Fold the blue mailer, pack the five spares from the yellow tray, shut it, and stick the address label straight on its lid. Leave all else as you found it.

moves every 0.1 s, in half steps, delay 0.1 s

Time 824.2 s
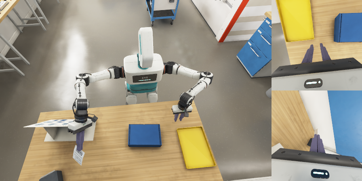C557 R415699277487567427461429441000e400685390 L576747337502599483401500488030e628696399

R498500500500500500500
hold
hold
hold
R538518518500492500500 L481504472500504500500
R579536536498486500500 L461506444500510500500
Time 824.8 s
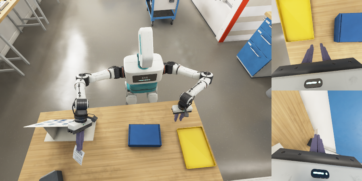C557 R416700277487567427461429441000e400685390 L576747336502599483401500489030e628696399

R592546541498484500500 L452508433500512500500
R592546541500482500500e485510513 L452508433500510500500
R594544543500482500500e491504509 L452508431498510500500
R594544545500482500500e493504505 L456508435498510500500
R594546543500482500500 L474504461498508500500
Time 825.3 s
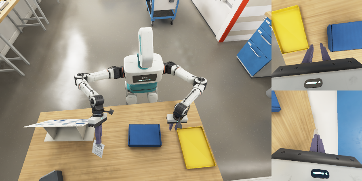C557 R441711288498566425471428437000e395688394 L563749318500599483400500499030e613697386

R594546543500482500500 L491502487
R594544543500482500500
R594542543500482500500
R592544543500482500500e518494484
R594544543500482500500e522490480
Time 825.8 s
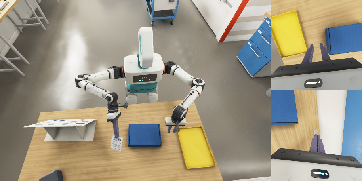C557 R466724300510565425482427434000e396689391 L561750315500599483400500501030e609697383

R594544543500482500500e527492474
R592544543500482500500e531494471
R592544543498482500500e537496469
R594544545498482500500e544498464
R594544545500482500500e548498462
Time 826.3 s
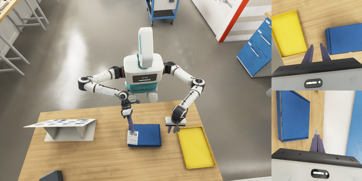C557 R492736312522564426493426433000e404687384 L561750315500599483400500501030e609697383

R586540541500484500500e550498463
R554526525500490500500
R517508510
R500500502
hold
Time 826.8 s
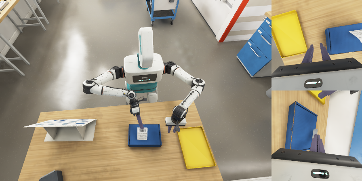C557 R506742319528564429500426433000e414687377 L561750315500599483400500501030e609697383

R500502500
R502512500498500500500
R502524502496498500500
R502528504494498499500
R499528506
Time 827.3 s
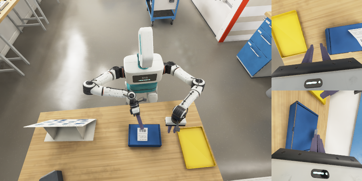C557 R507746320529563428500424434000e414688376 L561750315500599483400500501030e609697383

R501530510498500500500
R501528510498500502500
R501528512496500502500
R501526512494500499500
R499526512494500499500e505512492
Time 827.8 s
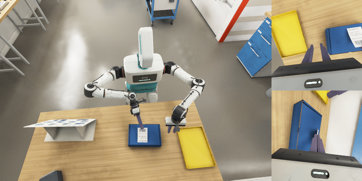C557 R507754323529560425500422438000e415694373 L561750315500599483400500501030e609697383

R499526512492500499500
R499526512490500501500
R499526510488500501500
R501524510486500501500
R501522508484500500500
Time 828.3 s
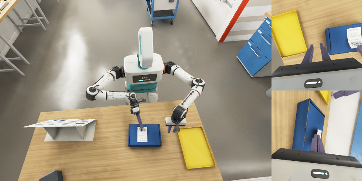C557 R507760325529553420500417445000e417698370 L561750315500599483400500501030e609697383

R501514506
hold
R500500502500500500500
hold
hold
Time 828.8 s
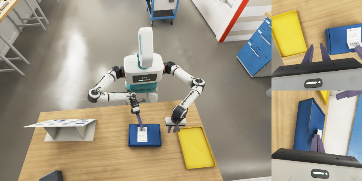C557 R507763326529548417500413450000e419702368 L561750315500599483400500501030e609697383

R500500500500500500512
hold
hold
hold
hold
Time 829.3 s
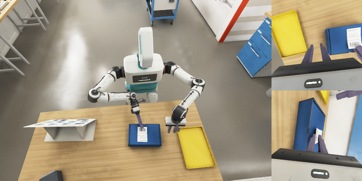C557 R507763326529548417500413450012e419702368 L561750315500599483400500501030e609697383

hold
R498498504
R492488517508506505500
R485478533515508512500 L492500497
R472464539524498518500 L455506490
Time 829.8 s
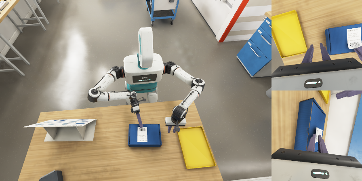C557 R506761329526552418501415447012e420701368 L561750315500599483400500501030e609697383

R454454534534490523500 L409512481
R434452520542494522500 L386514477e407496463
R419454506545504516500 L386514475e400496470
R403466488542522506500e442486555 L390514475498498500500
R386480473539538496500e452506543 L388516477
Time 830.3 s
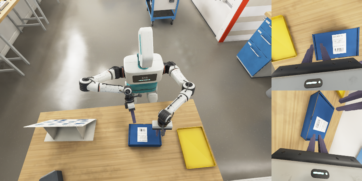C557 R486749334513581443511442419012e404687385 L533753309500599483400500501030e584697374

R379488464537546494500e461514532 L388514475
R381488464537548494500e472516521 L392518475
R383486464535548493500e483510514 L416538480
R391488467533546493500 L441558486
R432492479520528496500 L471556491
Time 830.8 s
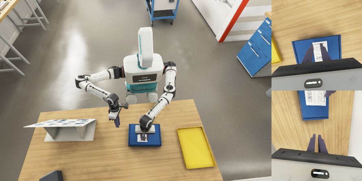C557 R457745325502595468473470408012e396690390 L509761304500599483400500500030e557702374

R477498494506510501500 L490542495
L500522498
L502508500
L502494500
L502480504
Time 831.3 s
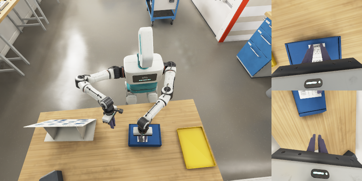C557 R451745324500597474465476409012e396690391 L507767303500598482400500500030e553707374

L501478528
L501490556
L503506557
L501522532e532498497
L501528510
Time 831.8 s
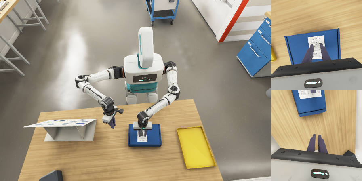C557 R452745324500597474465475409012e396690391 L507765313500598482400500500030e564703372

L500516500
L502502500
L502486500
L500476518
L499482556
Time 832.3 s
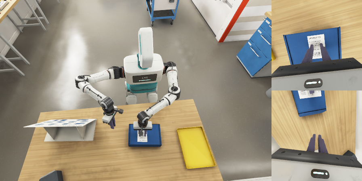C557 R452745323500597474465475409012e396691391 L507765313500598482400500500030e565703372

L501502568
L502522540
L499528510e506506499
L500518500
L500498500
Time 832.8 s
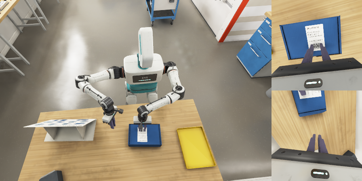C557 R452745324500597474465475409012e396690391 L507767324500598482400500500030e573702372

L500484500
L500474500
L500482500
hold
hold
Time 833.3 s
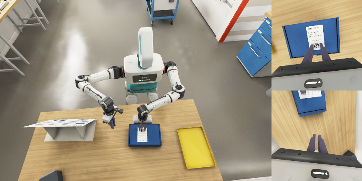C557 R452745324500597474465475409012e396690391 L507764324500598482400500500030e572700373

hold
hold
R481490528500500500540 L520464504500500500540
R465482553500500500540 L546430506498500500540
R474484542500500500540 L581436514496500500540e579464518
R491496513502500500540 L611466519496500500540e612476527
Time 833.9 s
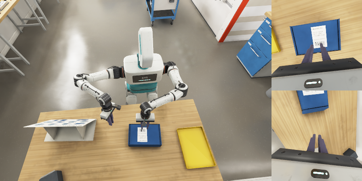C557 R447742330500596473465475410018e392692395 L513754325500598481400500500031e577697374

R500502500502500500540 L627480516496500500540e621488534
R500502500502500500540 L629480519496500500540e617496542
R500500500500500500540 L625478520496500500540e610498551
R500500500500500500538 L627480520498500500540
R500500500 L629480521498500498535
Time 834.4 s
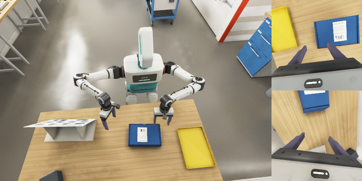C557 R447742331500597474465476409119e391692396 L547748330499597476400499501104e608693384

L617482519496500498500
L573490513
hold
L502500498
hold
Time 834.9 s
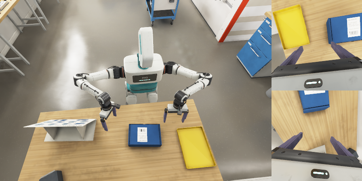C557 R447742331500597474465476409128e391692396 L567745333500596474400500501128e625696396

L500500500
hold
hold
hold
hold
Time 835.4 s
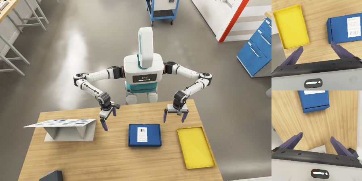C557 R447742331500597474465476409128e391692396 L567745333500597474400500501128e624696396

hold
hold
hold
hold
hold
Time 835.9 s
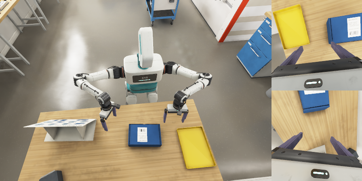C557 R447742331500597474465476409128e391692396 L567745333500597474400500501128e624696396

done
